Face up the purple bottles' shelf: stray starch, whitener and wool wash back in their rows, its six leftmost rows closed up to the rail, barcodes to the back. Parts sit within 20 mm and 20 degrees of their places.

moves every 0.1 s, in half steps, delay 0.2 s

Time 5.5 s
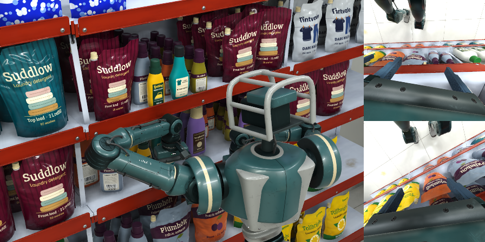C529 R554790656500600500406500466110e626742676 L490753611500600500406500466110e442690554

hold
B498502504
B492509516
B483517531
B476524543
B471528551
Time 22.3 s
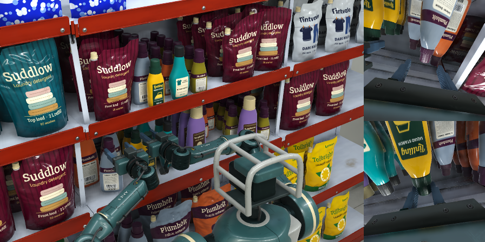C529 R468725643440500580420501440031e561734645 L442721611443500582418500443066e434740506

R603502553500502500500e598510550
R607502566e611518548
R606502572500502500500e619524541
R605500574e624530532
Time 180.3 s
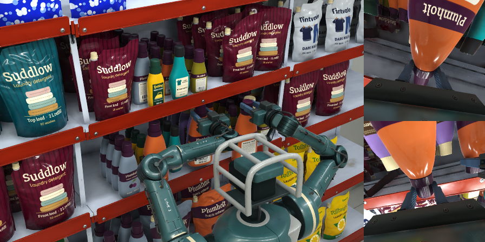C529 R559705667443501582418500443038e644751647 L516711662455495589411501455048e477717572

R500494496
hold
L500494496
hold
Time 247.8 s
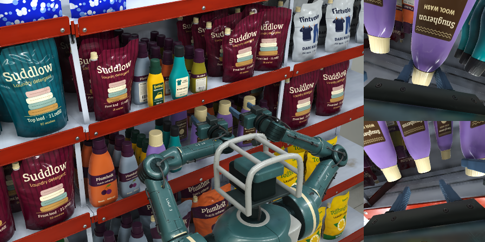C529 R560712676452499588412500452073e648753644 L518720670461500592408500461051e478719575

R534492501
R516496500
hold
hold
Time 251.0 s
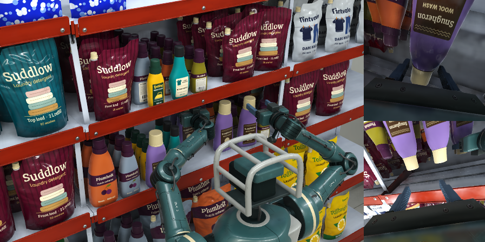C529 R571709676457500590410500457073e652755641 L503728704462500592408500462073e486734588

R472514510501494498500 L515500465
R446526518500488500500 L526498437
R429536525500484500500 L539500412e467462465
R428536527500484500500 L547500394e469456460
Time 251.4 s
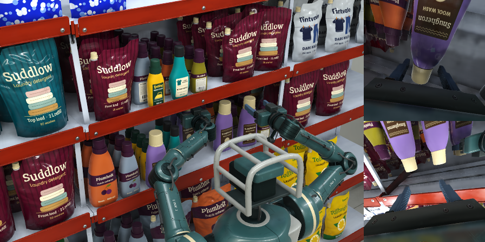C529 R567711677455500589411501455073e651755642 L505728699462500592408500462073e482731585

R438532521500486500500 L550500386e477458460
R456524514500490500500 L548500380498500499500e480462462
R470514509500492500500 L540498378e483464461
R486506504 L523496376e472466455
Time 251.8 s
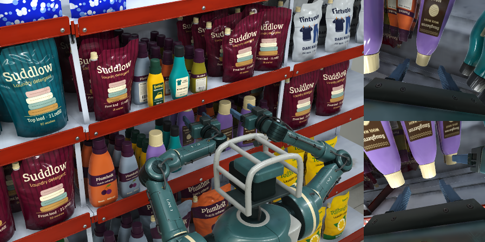C529 R552719682445500584416500445073e647756646 L515728676462499593407500462073e476722577

L503494376500502500500e461472446
L473492380500504500500e439480432
L447488386498506499500e420492417
L423486400498508499500e405508404
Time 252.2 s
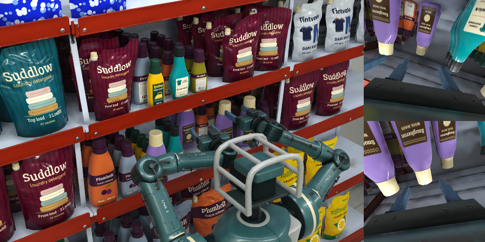C529 R550720683443500582418500443073e647756646 L518726649464499593407500464073e467716565

L407486412500508500500e397526388
L398486423500508500500e400544379
L398486432500508500500e410560373
L409486445500508500500e432562383
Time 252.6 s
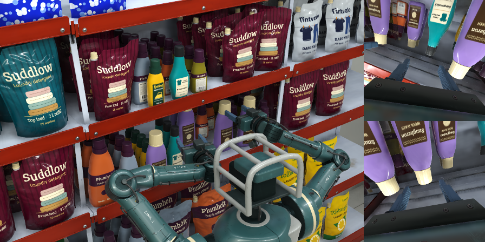C529 R550720683443500582418500443073e647756646 L501723629470499595405500470073e446721542

L427488459500506500500
L447492480
L468496496
L485498503
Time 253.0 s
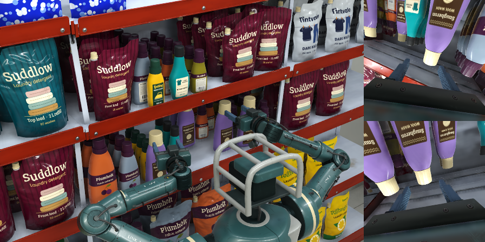C529 R550720683443500582418500443073e647756646 L483720618474499597403500474073e435733522

L495500502500500500500
hold
L500500500
R499500502 L501500503
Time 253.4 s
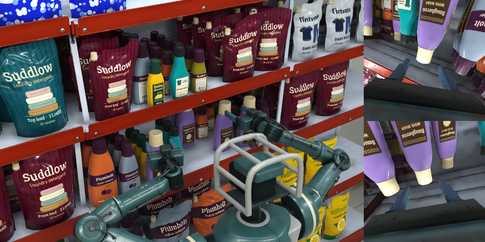C529 R550720683443500582418500443073e647756646 L480720618475500597403500475073e435734520

R491500511 L498500515
R482500524 L493500528498500499500
R473500540 L488500546
R467500548 L484500558
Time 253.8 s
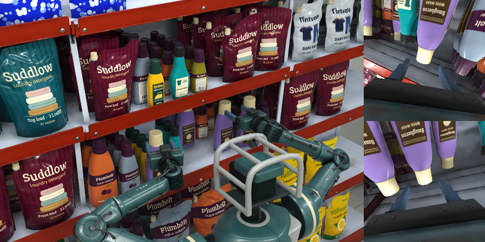C529 R549720684443500582418500443073e645756647 L480720620475500597403500475073e435734523

R469500544 L486500554e504498530
R475500537e481490510 L488500542
R485498524e488490505 L493498526
R491498513e493498505 L495500518
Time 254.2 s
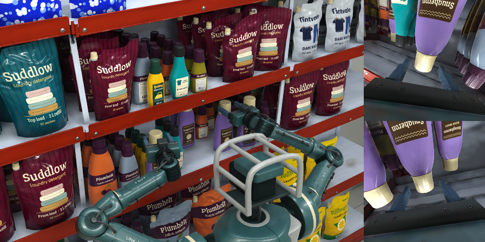C529 R542720694443500582418500443073e640755651 L477720632475501597403500475073e436734529

R494500506
hold
hold
R500500500500500500460 L500500500500500500460
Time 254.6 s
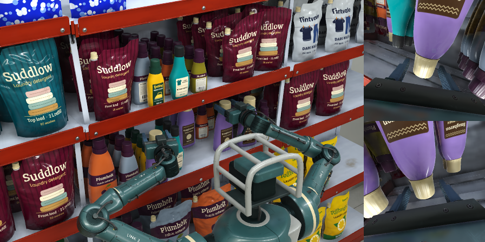C529 R540720697443500582418500443073e638754652 L476720635475500597403500475073e436734531

R500500500500500500460 L500500500500500500460
R500500500500500500460 L500500500500500500460
R500500500500500500460 L500500500500500500460
R500500500500500500460 L500500500500500500460
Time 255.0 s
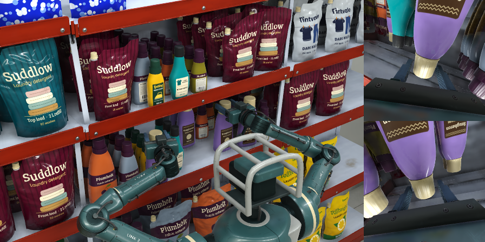C529 R540720696443500582418500443056e638754652 L476720635475500597403500475051e436734531

R500500500500500500460 L500500500500500500490
R500500500500500500490 L500500500500500500490
R500500500500500500490 L498500499500500500490
R500500500500500500490
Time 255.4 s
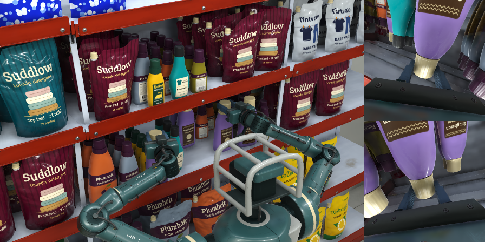C529 R540720696443500582418500443047e638754652 L477720635475500597403500475046e436734531

hold
L500500500
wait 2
R497490498 L503484499
R487480495 L508468498500496500500
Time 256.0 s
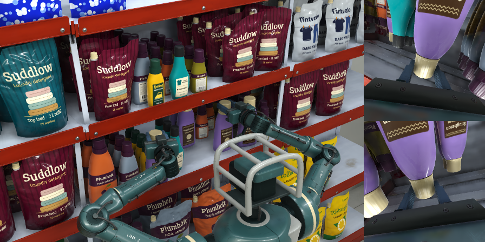C529 R540720696443500582418500443047e638754652 L476720635475500597403500475046e436734531

R465468485502498501500 L527458492503490499500
R442466473 L551462487503484499500
R421472465501496503500 L577478485500474500500
R412480465e422466521 L597490483500468500500e596412578
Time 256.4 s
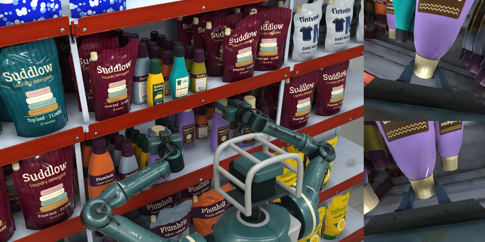C529 R533715694443500582418501443047e631751655 L482714634468501595405501468046e440727536

R422488468502496501500e430470514 L599496482502468501500e608420573
R439492473e445478508 L582496484502472501500e601438561
R458496481 L557498488502480501500e576458535
R473498487 L533496493502488501500e551472515
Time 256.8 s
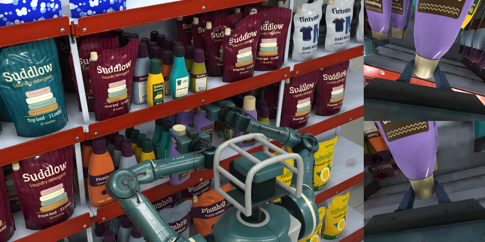C529 R516713687441500581419500441047e616744658 L501713630448501585415500448046e461711551

R488498493 L515498497e526486503
hold
L501498498
L501496498502500501500
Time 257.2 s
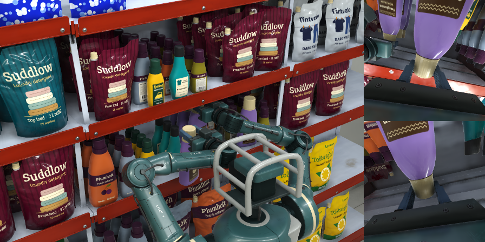C529 R513713686441500581419500441047e612743658 L505713630443501582418500443046e468707553

hold
hold
hold
R501496498 L502496497
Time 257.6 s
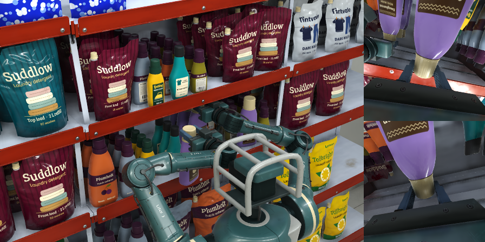C529 R513713686441500580420500441047e612744658 L505713630443500582418500443046e468707553

hold
hold
L501498498
hold
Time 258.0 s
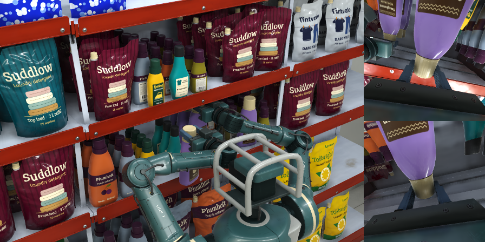C529 R513713686441500580420500441047e612743658 L505713629443500582418500443046e468707552

R495500504
R487502516501498503500
R480512523
R483526523
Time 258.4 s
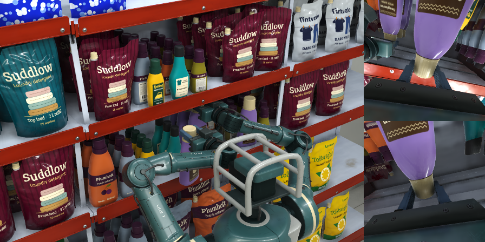C529 R511713688440500580420500440047e612744659 L505713629443500582418500443046e468707552

R487532516
R494524506
R498512499
R501502498500500500500
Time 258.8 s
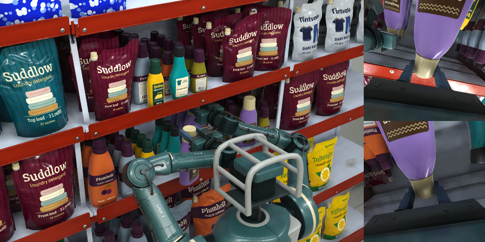C529 R508719692440499580420500440047e610748660 L505713630443500582418500443046e468707553

R500502500498500499527
hold
R501502498
hold
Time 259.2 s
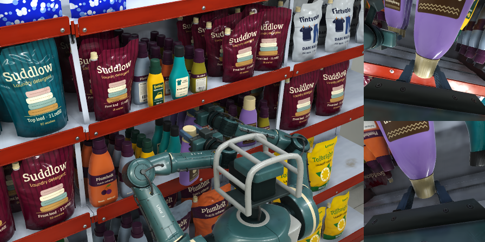C529 R508720691440500580420500440060e610748660 L505713629443500582418500443046e468707553

hold
hold
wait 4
R499502502
hold
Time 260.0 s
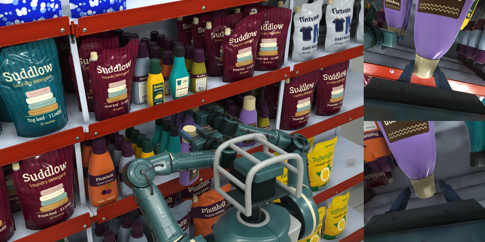C529 R509720691440500580420500440074e611748660 L505713629443500582418500443046e468707553

hold
hold
R510500485
R523500471e521496495
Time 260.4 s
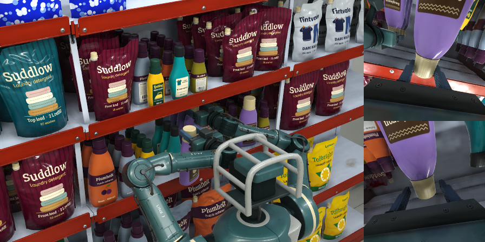C529 R508720692440500580420500440074e610748660 L505713629443500582418500443046e468707553

R537502461e534494492
R548506463500498500500
R551516487498498499500
R550524516497496498487
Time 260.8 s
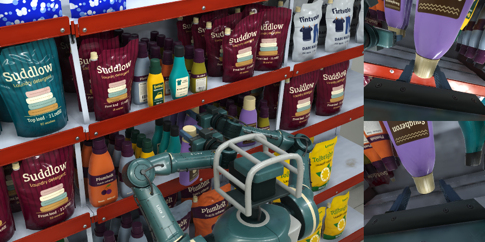C529 R514721685440500580420500440074e617748659 L505713629443500582418500443046e468707552

R560536540496494495500
R572544551496492495500
R559542555497494498500
R532532554498496499500
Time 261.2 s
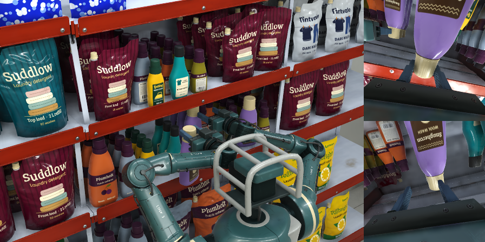C529 R526727690437503578422500437061e633755655 L505713629443500582418500443046e468707552

R498522558499498497500e505506498
R479516559e484496509
R475510545500500500500e474498513
R480506528
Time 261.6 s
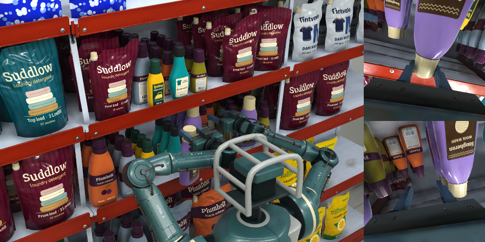C529 R531733702435505576424500435061e636758654 L505713629443500582418500443046e468707552

R491502513
hold
R500500500
hold
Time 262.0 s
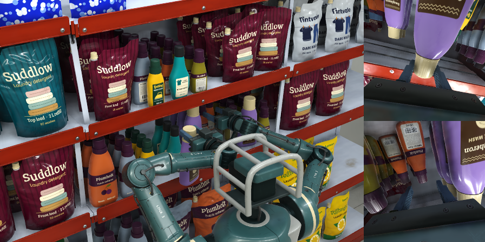C529 R527734708435505576424500435061e633758655 L505713629443500582418500443046e468707552

R499500502
R493498512
R484498525
R473500540
R467502551
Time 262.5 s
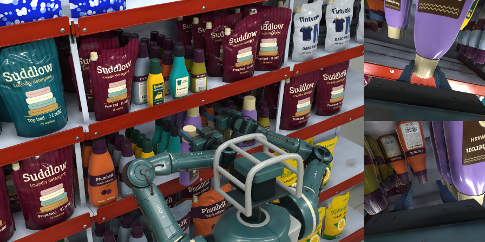C529 R526734710435505576424500435061e631758656 L506713629443500582418500443046e468707552

R467500548
R474500538
R484500525
R490500515
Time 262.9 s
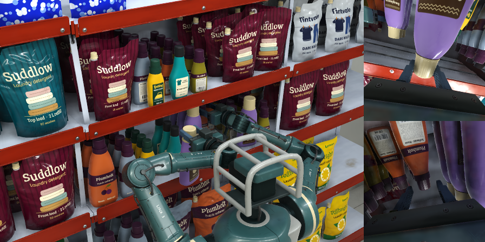C529 R519734719435505576424500435061e623758659 L505713629443500582418500443046e468707552

hold
hold
hold
R500498500500500500460
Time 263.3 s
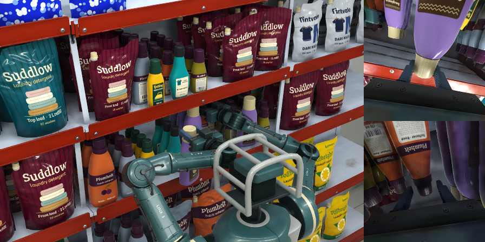C529 R517735722435505576424500435061e621758660 L505713629443500582418500443046e468707552

R500498500500500500460
R501498498500500500460
R501500498500500500460
R500500500500500500462
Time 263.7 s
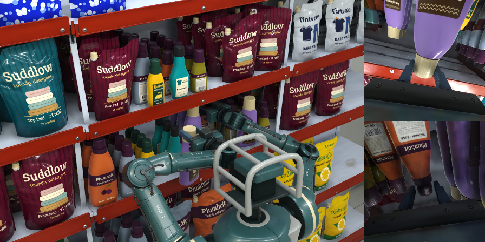C529 R517734722435505576424500435038e621758660 L505713629443500582418500443046e468707552

hold
hold
hold
R505488496 L505498516500502500500
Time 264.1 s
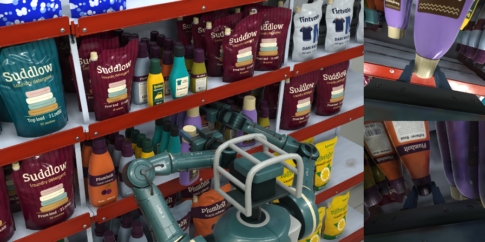C529 R517734722435505576424500435032e621758660 L505713629443500582418500443046e468707552

R509474489e507482495 L510496535502506501500
R522464469 L518496567502512501500
R538464448 L524498593502518501500
R557472426 L529498612502522501500e516522550
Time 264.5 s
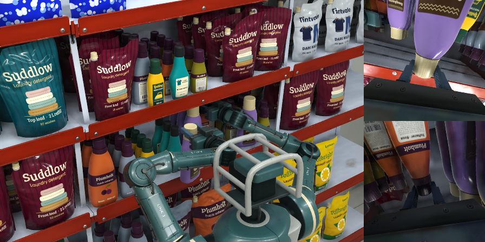C529 R520730719435505576424500435032e623755659 L507713637447500585415500447046e469709556

R571480413500502500500 L533498621502524501500e520524550
R583478409500508500500 L533498621499524502500e523528554
R589470414500512500500 L531498618499524502500e526532553
R594462422500516500500 L526496601502522501500e525530546
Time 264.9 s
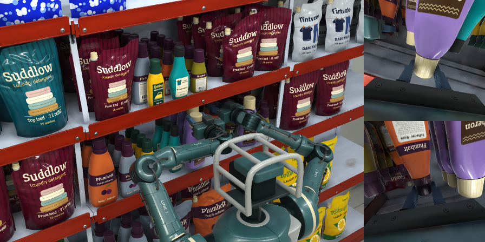C529 R534726702437506577423500437032e637755653 L514713662461500592408500461046e474714568

R597456428500518500500 L522498581502518501500e522526535
R597454432500520500500 L516496554502512501500
R592454437502520501500 L510496531502508501500
R580458446502518501500 L504496514
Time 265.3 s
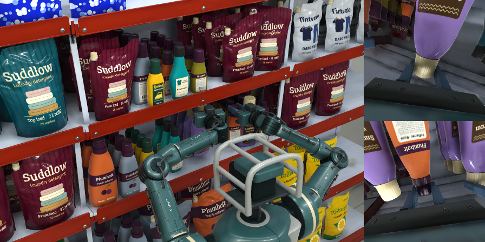C529 R554717687447506585415500447032e647754646 L519714680473500596404500473046e478720576

R564466458500514500500
R545476472500510500500
R529484481500506500500
hold
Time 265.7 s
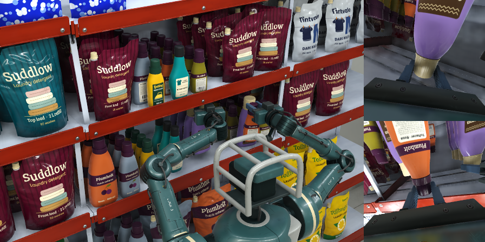C529 R568711678456506590410500456032e650754642 L519714682475500597403500475046e479721577

hold
R500500500
hold
R501498498
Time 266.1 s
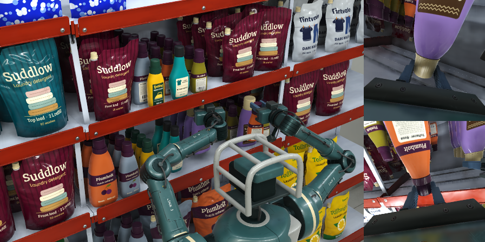C529 R570710677457506590410500457032e651753642 L519714682475500597403500475046e479721577

L501498498500500500500
L501508498
L501518498
L500526500
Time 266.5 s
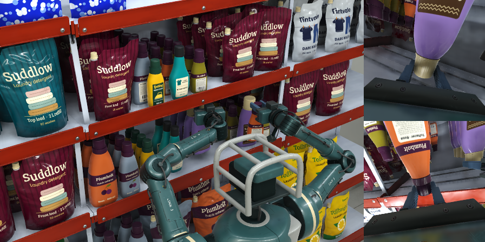C529 R570710677457506590410500457032e651753642 L520714682475500597403500475046e479721577

L500526500500500500500
L501522498
L499512497
L501504498
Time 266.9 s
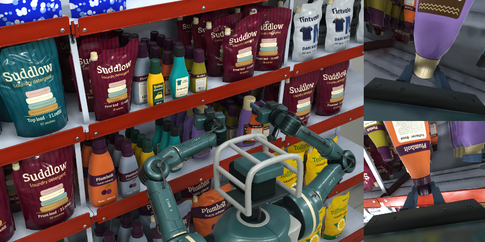C529 R570710677457506590410500457032e651753642 L520720682475500597403500475046e477723578

L500502500500500500527
L500500500
hold
hold
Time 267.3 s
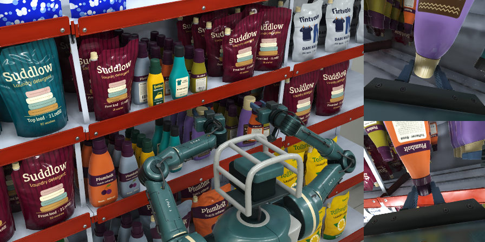C529 R570710677457506590410500457032e651753642 L519720682475500597403500475059e477723578

hold
hold
hold
hold
